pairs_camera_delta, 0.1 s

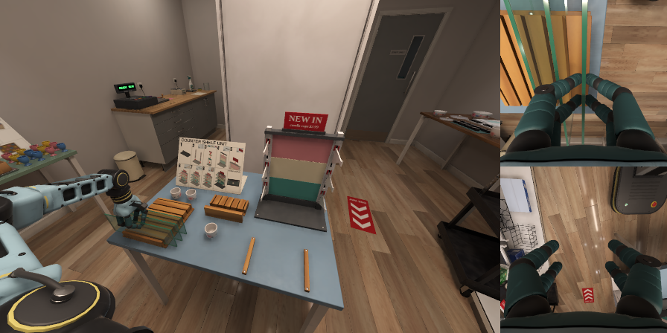R 512 455 57, 0 85 53, -88 -25 40, 68, tips 19 -42 131, 19 42 131, -19 42 131, -19 -42 131. L -457 229 672, 0 85 53, -25 51 -82, 0, tips 19 8 131, 19 -8 131, -19 -8 131, -19 8 131. Base. Head 28 32. Camera 1400, 0 -85 -53

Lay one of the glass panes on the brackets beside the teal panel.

R: position x=+0 y=+0 z=+0 rotation rx=+0.1 ry=+0.0 rz=+0.0 grip=+1 index index_x=+0 index_y=+0 index_z=+0 middle middle_x=+0 middle_y=+0 middle_z=+0 ring ring_x=+0 ring_y=+0 ring_z=+0 | L: position x=+0 y=-42 z=-27 rotation rx=+0.0 ry=-0.1 rz=+0.0 thumb thumb_x=+0 thumb_y=-21 thumb_z=-12 index index_x=+0 index_y=+32 index_z=-23 middle middle_x=+0 middle_y=+32 middle_z=-23 ring ring_x=+0 ring_y=-32 ring_z=-22 | base forward=+0 left=+0 turn_left=+0.0
